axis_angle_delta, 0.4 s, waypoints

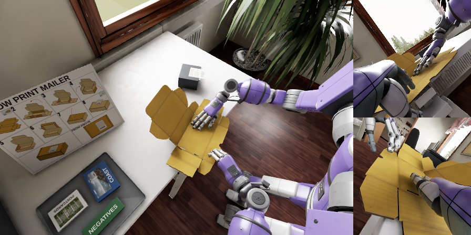R 432 -200 699, 6 29 -96, 30 91 29, 30, tips 55 104 74, 27 143 97, 4 154 101, -18 145 97. L 314 -21 748, 48 -29 -83, -71 42 -56, 45, tips 15 -16 125, 21 -78 125, 4 -75 125, -13 -78 122. Base. Camera 380 273 1464, 23 -47 -85, -88 -48 3

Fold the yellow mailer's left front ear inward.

right position: -0.3 -0.3 -1.2; rotation: -0.83 0.55 -0.04 4.5; gripper: 1.4; thumb: 0.0 0.0 0.0; index: 0.0 -0.5 0.6; middle: -0.2 -1.5 1.4; ring: -0.1 -1.0 1.0
left position: 0.6 4.9 -0.7; rotation: -0.33 -0.60 -0.73 15.2; gripper: 4.6; thumb: 0.0 0.0 0.0; index: 0.0 0.0 0.0; middle: 0.0 -0.1 0.0; ring: 0.0 0.0 0.0
base: 0.0 0.0 0.0
